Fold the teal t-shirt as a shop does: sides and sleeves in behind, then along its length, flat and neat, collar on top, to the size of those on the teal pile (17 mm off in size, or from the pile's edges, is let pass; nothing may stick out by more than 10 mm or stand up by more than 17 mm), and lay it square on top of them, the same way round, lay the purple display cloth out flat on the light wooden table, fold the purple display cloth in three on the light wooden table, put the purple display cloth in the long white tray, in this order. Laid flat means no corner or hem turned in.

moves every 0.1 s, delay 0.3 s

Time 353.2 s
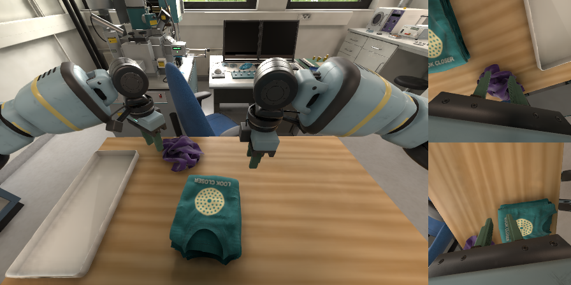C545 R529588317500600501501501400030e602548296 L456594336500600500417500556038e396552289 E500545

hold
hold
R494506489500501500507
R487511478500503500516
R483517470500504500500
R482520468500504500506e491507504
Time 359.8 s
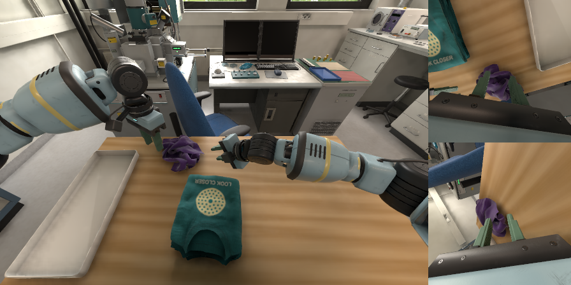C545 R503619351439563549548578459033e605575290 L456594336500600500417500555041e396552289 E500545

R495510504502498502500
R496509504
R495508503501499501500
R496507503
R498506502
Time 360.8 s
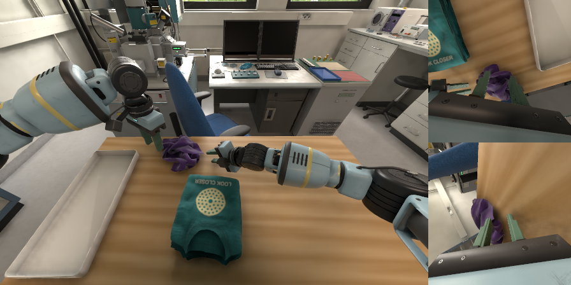C545 R498627354434557549546582465033e600581290 L456594336500600500417500555041e396552289 E500545

R496501503
R492501505
R489500507
R487500508
R486500509
R487500509
R488500508
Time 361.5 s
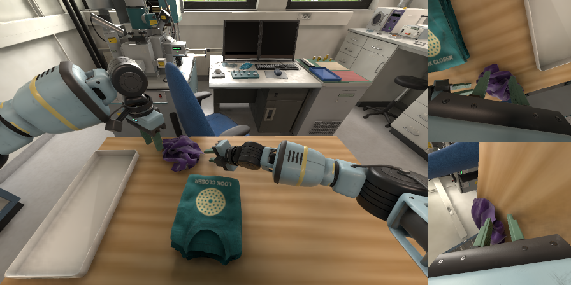C545 R494627357434557549546582465033e595581292 L456594336500600500417500555041e396552289 E500545

R490500506
R495500503
R499500501
hold
hold
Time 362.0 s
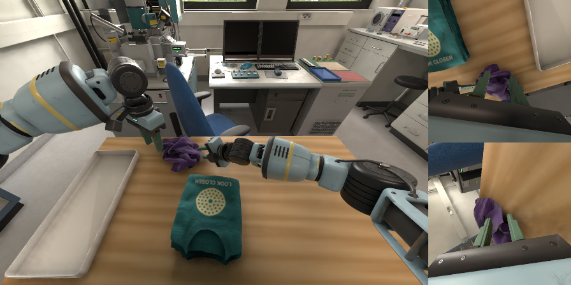C545 R488627360434557549546582465033e589580294 L456594336500600500417500555041e396552289 E500545

R498500502501500500493
R496500503501500500483
R496500502500500500500
R498500501
hold
hold
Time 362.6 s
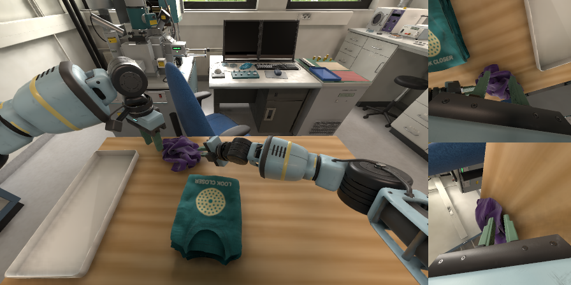C545 R487628361434557549546582466016e587580295 L456594336500600500417500555041e396552289 E500545

R500500500500500500493
hold
R500500500500500500495
hold
hold
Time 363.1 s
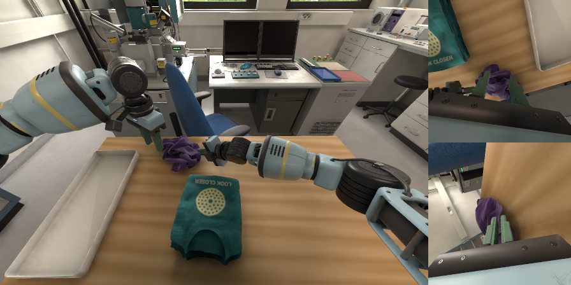C545 R486628361434557549546582466008e587580295 L456594336500600500417500555041e396552289 E500545

hold
R499493500 L498499499500502500500
R498486500 L496499498501503500500
R498481501 L495498498501504500500
R498479501 L495498497500505500500
R498478501 L495498497500505500500
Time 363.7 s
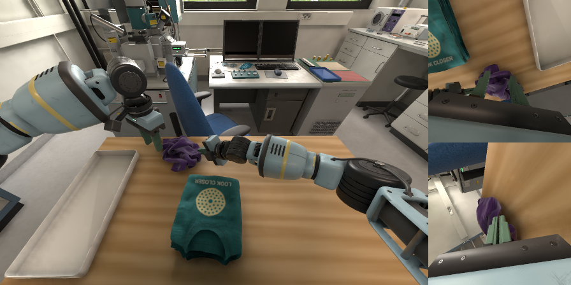C545 R486625361434557549546582466002e587579295 L455594336500600500418500557041e395552288 E500545

R498476501 L494498497501505500503
R498474500500501501500 L493498497501505501500
R498471500501501501500 L493497497501506501503
R499470500 L494497497502507501500
R500468501501501501500 L493497497502508501500
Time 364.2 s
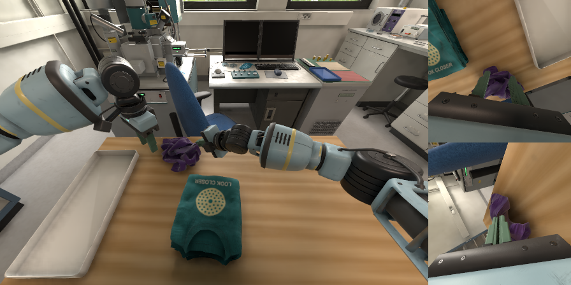C545 R485612362434557549545582466002e589573297 L452593334500600501423499564044e393552286 E500545

R500466501 L493497496502508501500
R500464501501501501500 L492497496503508501503
R500463500501501502500e503480503 L492496496504509501500
R500462500501502502500 L492496496504510501500
R501460500502502502500 L492496496504510501500
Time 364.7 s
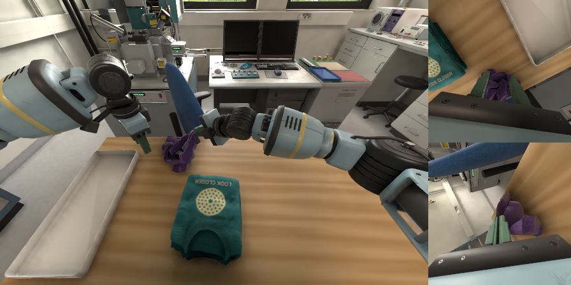C545 R485595362434555551544583466002e590565298 L448591332498600506433495574047e389551283 E500545

R502460500502502502500 L492497497505510501500
R503459500502502502500 L492497497505510502500
R503457500502502502500 L493496496506511502504
R503458500502503502500 L493496497507511502500
R503457499502503503500 L492496497507512502505
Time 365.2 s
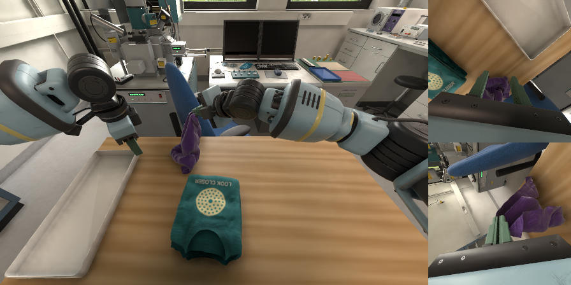C545 R486574362434551555539586468002e592555299 L444589330498599515449486585047e383551279 E500545

R504457499502502503500e503479499 L493496497507512502500
R504457500503502502500e502477499 L493496497507512502500e488496486
R504458500503503502500 L494496497508512502500
R504458499502503503500 L494495497508512501500
R504459499502503503500 L494496497509511501500
